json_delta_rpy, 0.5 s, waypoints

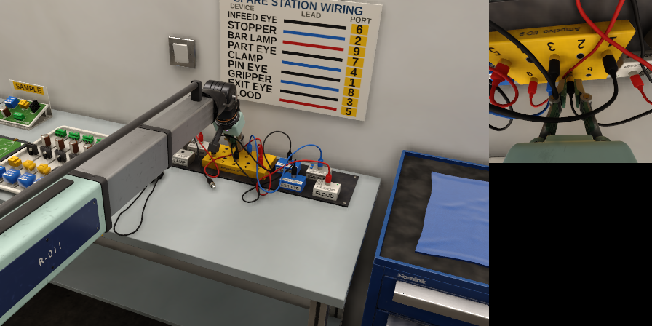R 1013 28 65, 50 2 -86, 1 100 2, 13. Base. Camera -130 -475 753, 79 33 -52, 39 -92 1

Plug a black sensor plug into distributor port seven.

{"arm": {"position": {"x": 0.9, "y": -0.2, "z": -12.6}, "rotation": {"roll": 0.0, "pitch": 0.4, "yaw": 0.0}, "grip": 0.00}}
